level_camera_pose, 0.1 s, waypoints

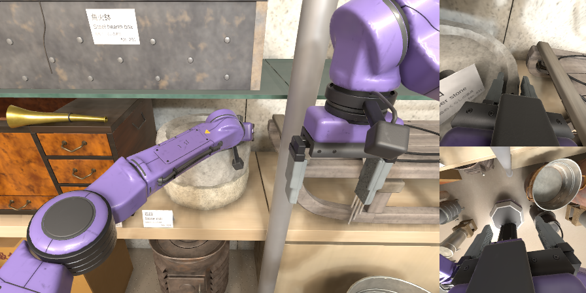R 157 222 254, 0 100 0, 100 0 -2, 94. L 76 329 649, 31 47 82, 95 -14 -28, 39. Camera 552, 0 50 87, 100 0 0
R539556314500600500600500498094 L519582412531547582595486472039

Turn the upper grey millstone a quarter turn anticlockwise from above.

R540556314500600500600500498094 L519582410533546582593496464057
